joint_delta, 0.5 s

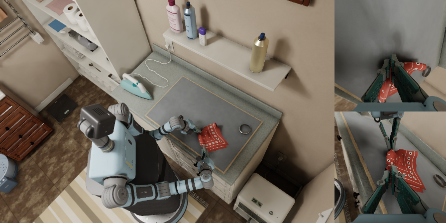R joints 29 -11 63 53 -85 68, 453 77 905, 4 89 -45, 89 17 41, 4. L joints 9 -7 119 -15 -98 -74, 428 221 903, 49 14 -86, 79 34 51, 2. Torso joints 387. Camera 453 -453 2319, -12 51 -85, 98 -6 -18

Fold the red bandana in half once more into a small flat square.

R476503533507485504502 L491507513521496477503
